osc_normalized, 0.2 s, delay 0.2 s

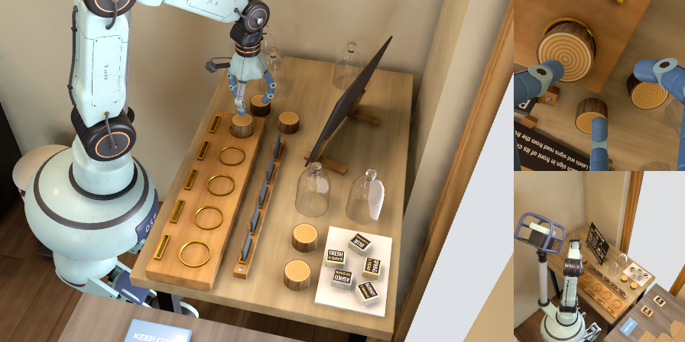R 247 224 100, -1 0 -100, 9 100 0, 70, tips 0 -43 146, 37 21 146, -37 21 147. Base. Camera 524 -864 1013, -16 67 -72, 97 23 0

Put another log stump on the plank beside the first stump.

[0.029, 0.192, -0.088, 0.005, 0.003, -0.155, 0.01, 0.000, 0.000, 0.000, 0.000, 0.000, 0.000, 0.000, 0.000, 0.000, 0.000, 0.000, 0.000]
